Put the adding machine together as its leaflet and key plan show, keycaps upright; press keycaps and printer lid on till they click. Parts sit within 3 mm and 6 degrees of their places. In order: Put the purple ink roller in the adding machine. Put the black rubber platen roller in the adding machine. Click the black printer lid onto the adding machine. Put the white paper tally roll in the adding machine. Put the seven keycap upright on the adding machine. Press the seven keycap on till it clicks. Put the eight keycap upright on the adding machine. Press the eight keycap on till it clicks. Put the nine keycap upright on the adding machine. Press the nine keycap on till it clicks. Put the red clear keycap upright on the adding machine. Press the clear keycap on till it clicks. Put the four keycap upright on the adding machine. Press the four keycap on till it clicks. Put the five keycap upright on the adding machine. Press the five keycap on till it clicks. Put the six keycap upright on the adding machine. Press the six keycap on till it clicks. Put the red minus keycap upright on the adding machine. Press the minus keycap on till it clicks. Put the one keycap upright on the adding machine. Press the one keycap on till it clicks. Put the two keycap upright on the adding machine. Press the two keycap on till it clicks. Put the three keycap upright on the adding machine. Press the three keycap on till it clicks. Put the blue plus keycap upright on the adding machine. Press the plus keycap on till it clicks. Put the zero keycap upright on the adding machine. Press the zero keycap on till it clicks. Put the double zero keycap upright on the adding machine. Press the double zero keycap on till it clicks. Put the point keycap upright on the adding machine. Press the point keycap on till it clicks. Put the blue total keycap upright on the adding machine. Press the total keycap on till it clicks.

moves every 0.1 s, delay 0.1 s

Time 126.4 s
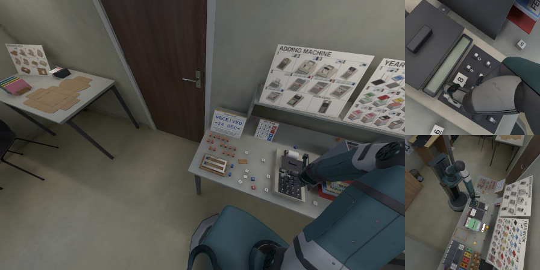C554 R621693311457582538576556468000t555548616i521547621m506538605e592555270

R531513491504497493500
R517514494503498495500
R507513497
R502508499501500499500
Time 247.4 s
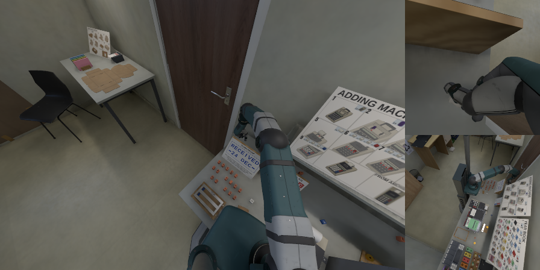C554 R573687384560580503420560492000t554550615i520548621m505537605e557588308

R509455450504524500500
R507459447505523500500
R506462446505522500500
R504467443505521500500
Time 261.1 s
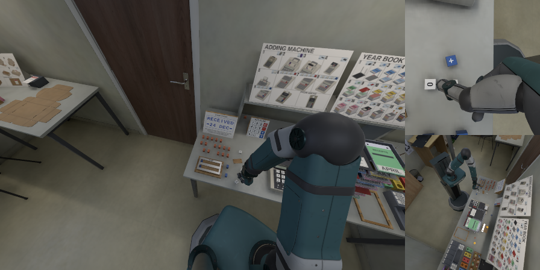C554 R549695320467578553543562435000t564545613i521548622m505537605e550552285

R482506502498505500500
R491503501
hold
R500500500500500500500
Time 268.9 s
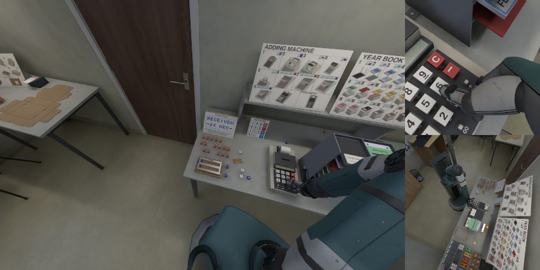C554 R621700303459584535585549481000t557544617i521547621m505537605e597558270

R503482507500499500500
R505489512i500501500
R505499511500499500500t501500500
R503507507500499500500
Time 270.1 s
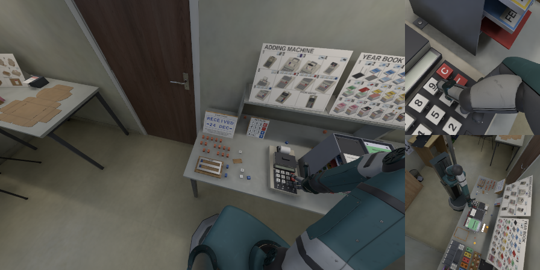C554 R623698307459584535586549482000t564545613i520541619m505537605e596558271

Ri501519508
Ri503519508
R496505499i505519508
R494495500499500501500
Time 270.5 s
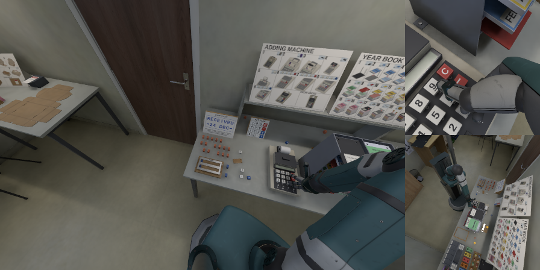C554 R623698307459584535586548482000t564545613i520542619m505537605e596558271

R489484501499500502500i506518507
R472480504497500505500i504517505
R454483506495500507500i499505500
R444493507494498508500i496492497
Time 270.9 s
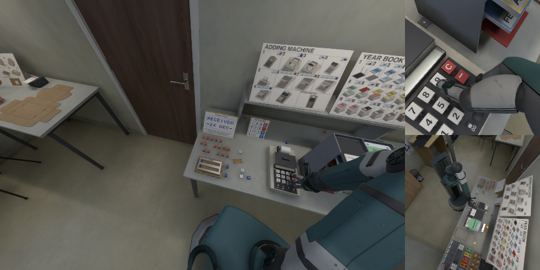C554 R615692308455583533583552481000t564545613i525561626m505537605e588551269

R441504507492496508500i496488496
R443511508491495508500i498489496
R448514508492494506500
R457513508495494504500
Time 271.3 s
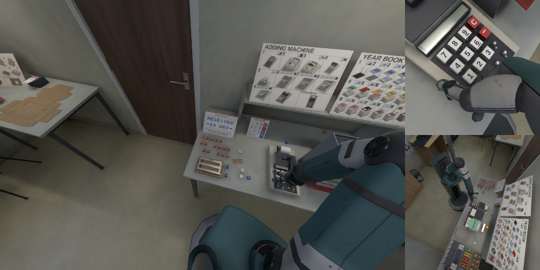C554 R592694310445581522578559479000t564545613i521549622m505537605e579552277

R467511507497495502500i500499500
R477508505498496501500
R485505503
R493502502
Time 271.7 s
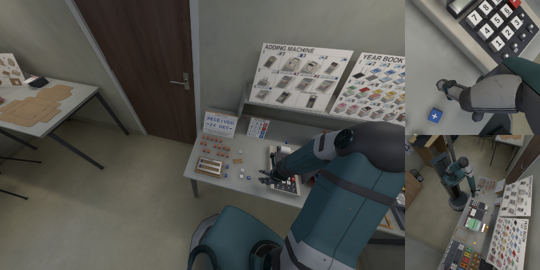C554 R580698312442580515578560482000t564545613i521548621m505537605e575554282

hold
R500500500
hold
R498501500499499500500
R489507501499496500500
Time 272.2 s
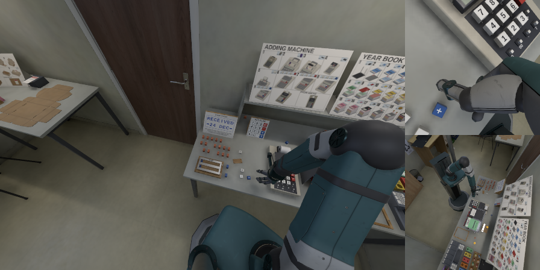C554 R578698313442580514578560482000t564545613i521548621m505537605e574555283

R480515503500494500500
R479522503500493500500
R485525502500494500500
R492522501
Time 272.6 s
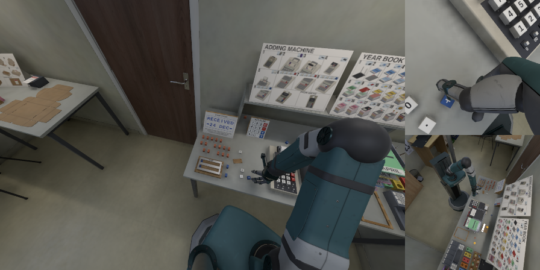C554 R572703314441580509579560487000t564545613i521548621m505537605e572559288

R498516501
R500509500
hold
hold
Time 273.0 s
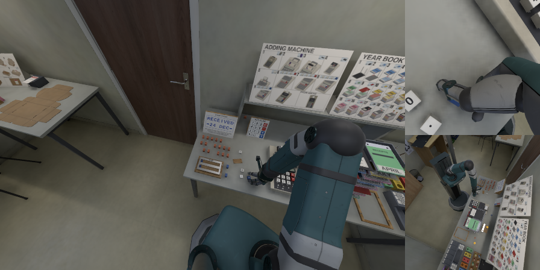C554 R570711314440580507579560489000t564545613i521548621m505537605e572565293

hold
Rt497504500
hold
Rt497503500
Rt497502500
Rt497501501
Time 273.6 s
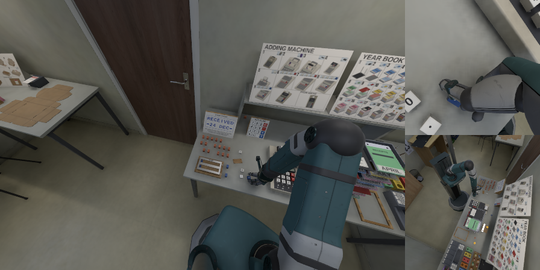C554 R570711314440580508579560490000t560549613i521547621m505537605e572565293

hold
Rt498500501
Rt498500501
Rt497500501
hold
Rt497500501
hold
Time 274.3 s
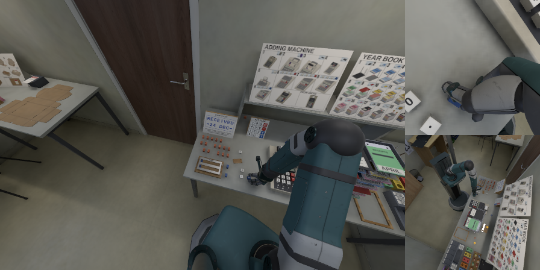C554 R570711314440580508579560490000t556549615i521547621m505537605e572565293

Rt498499501
Rt498499501
R500498500
R504487499501500500500
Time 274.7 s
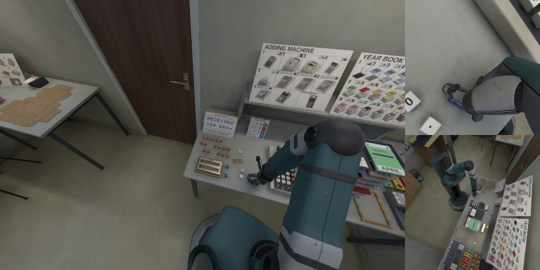C554 R570710314440580508579560489000t554548616i521548621m505537605e572565293

R511474498502501499500
R528468496504505498500
R545469494506508497500t499500500
R555475489506509497500
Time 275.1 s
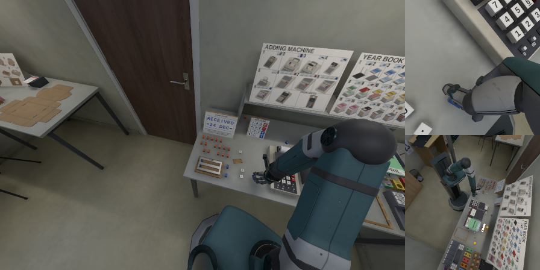C554 R581699313443581516580559488000t554548616i521548621m505537605e576555282

R558481484505509496500
R560487481504510496500
R561491479504509495500
R561495479504508495500
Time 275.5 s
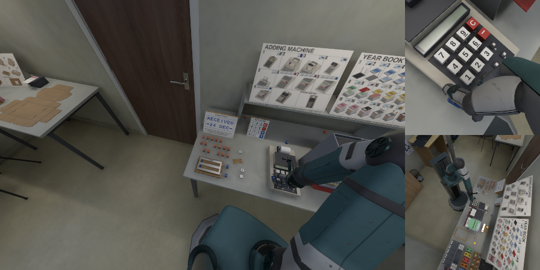C554 R605693306451582528581555481000t554548616i521548621m505537605e586551271

R558499481503507494500
R549507487503504494500
R538513493503501494500
R523516497502500495500
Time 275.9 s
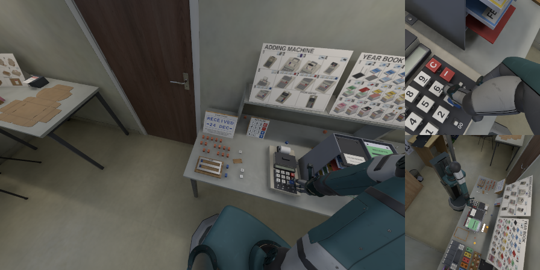C554 R623694301458584534584550478000t554548616i521548621m505537605e593553266

R510514498
R503509498
hold
hold
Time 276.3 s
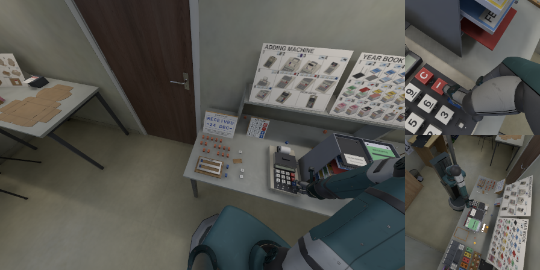C554 R627699301461585535585548479000t554548616i521548621m505537605e598558267

hold
R499500499500499499500
R499501499500498499500
R499502499
R499503500
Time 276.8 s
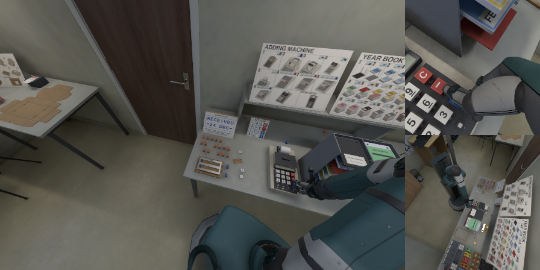C554 R627699300461585535586547480000t554548616i521548621m505537605e599558267

R500502500
R501501501
R501501501
R501501501
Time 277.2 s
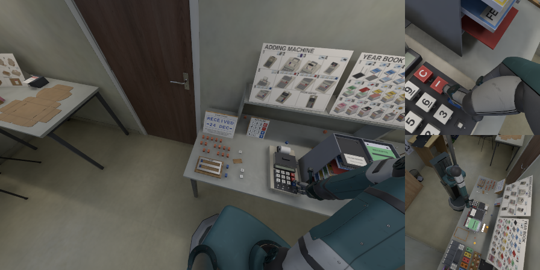C554 R627700300461585535586547480000t554548616i521548621m505537605e599558267

hold
R500501499
R499501499
hold
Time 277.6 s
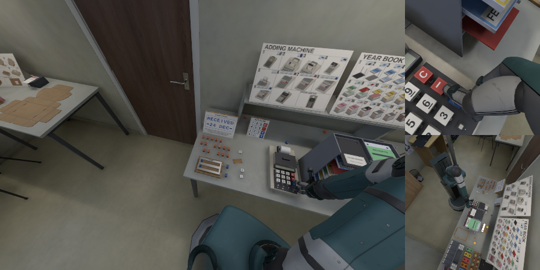C554 R627700301461585535586547480000t554548616i521548621m505537605e599559267

hold
hold
Rt502496501
hold
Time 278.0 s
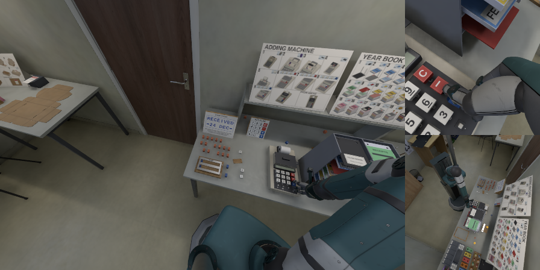C554 R627700301461585535586547480000t554547616i521548622m505537605e599559267

hold
Rt502497500
Rt500499500
hold
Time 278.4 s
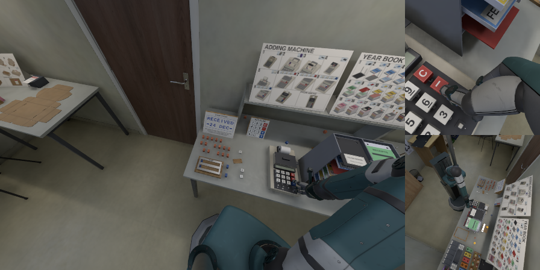C554 R627700300461585535586547480000t556543617i521548622m505537605e599559267

Rt500501500
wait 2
R501490501t507501497
R501482502500499500500
R504483507t507501497
R506491513500498500500
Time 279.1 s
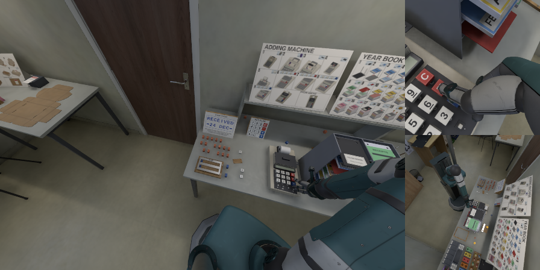C554 R627696301461585535586547481000t561544614i521548622m505537605e597556266

R506500512t501500499
R503507506
R501509501
R500508500
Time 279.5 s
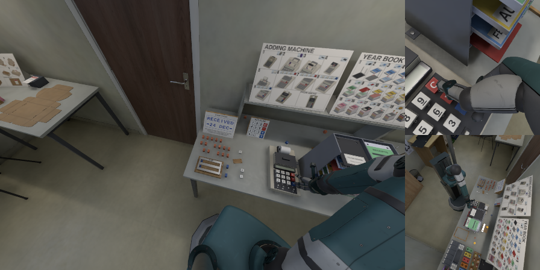C554 R629696305460585534586547482000t564545613i521548622m505537605e598557267

R500507500
R499507500
R499507500
R499507500
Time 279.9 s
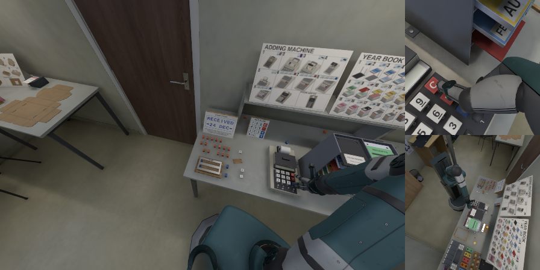C554 R630698305460585534586547482000t564545613i520542619m505537605e599559268

hold
R498506499499500501500
hold
hold
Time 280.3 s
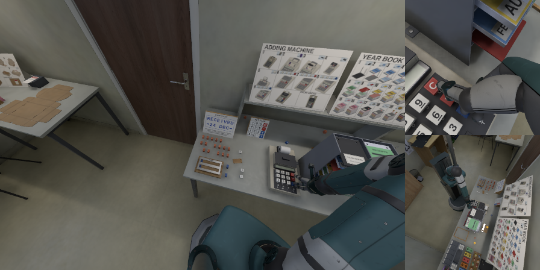C554 R630699305461585534586547482000t564544613i520540617m505537605e599559269

R495494499
R491483500500501501500
R477478504500503503500
R460480508499504506500
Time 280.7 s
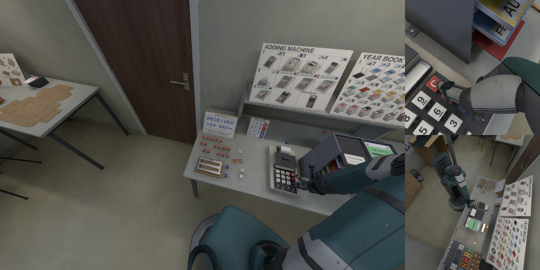C554 R628696305460585534586548482000t564544613i521547621m505537605e597557267

R449489513497502508500
R444499516496500508500
R443507518495497507500
R443511519495495506500
